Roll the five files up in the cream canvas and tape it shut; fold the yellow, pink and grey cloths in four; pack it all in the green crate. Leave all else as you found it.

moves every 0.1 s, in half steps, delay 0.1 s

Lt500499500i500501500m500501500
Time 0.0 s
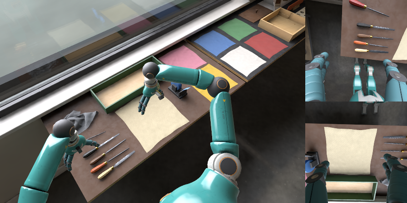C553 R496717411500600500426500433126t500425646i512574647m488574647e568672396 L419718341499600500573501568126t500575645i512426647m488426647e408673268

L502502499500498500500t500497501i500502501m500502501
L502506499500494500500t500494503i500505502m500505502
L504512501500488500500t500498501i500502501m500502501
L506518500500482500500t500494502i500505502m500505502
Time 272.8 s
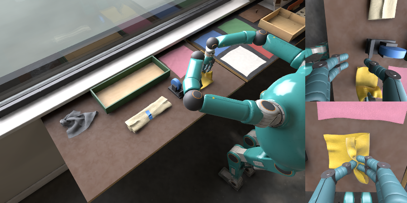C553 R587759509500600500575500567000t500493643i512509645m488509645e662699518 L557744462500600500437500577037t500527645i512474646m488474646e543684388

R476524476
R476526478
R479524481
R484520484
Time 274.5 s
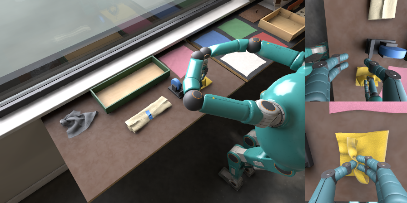C553 R577769500500600500575500567000t500493643i512509645m488509645e651705508 L557744462500600500437500577037t500527645i512474646m488474646e543684388

R494504494
R494504496
hold
hold
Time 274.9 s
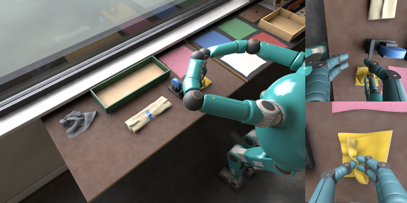C553 R575770499500600500575500567000t500493643i512509645m488509645e650706506 L557744462500600500437500577037t500527645i512474646m488474646e543684388

hold
R497500499t500515492i500487494m500487494
R495500497t500505497i500495498m500495498
R494500496t500493502i500505501m500505501
R496498495t500490502i500507501m500507501
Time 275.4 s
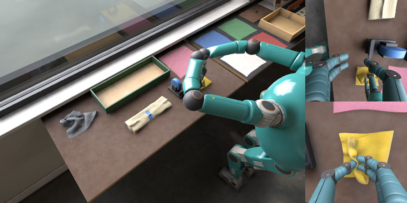C553 R575770498500600500575500567000t500492643i512509645m488509645e649706505 L557744462500600500437500577037t500527645i512474646m488474646e543684388

R496498495t500485502i500513501m500513501
R494500496t500493502i500506501m500506501
R494500496t500492501i500508501m500508501
R494500496t500496500m500505500
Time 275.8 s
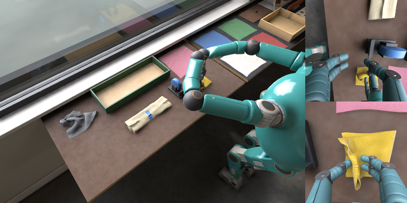C553 R574770497500600500575500567022t500480646i512519646m488519647e648706504 L557744462500600500437500577037t500527645i512474646m488474646e543684388

R494500496t500494500i500507500m500507500
R496500495t500498500i500503500m500503500
R496500495t500494500i500506500m500506500
R494500496
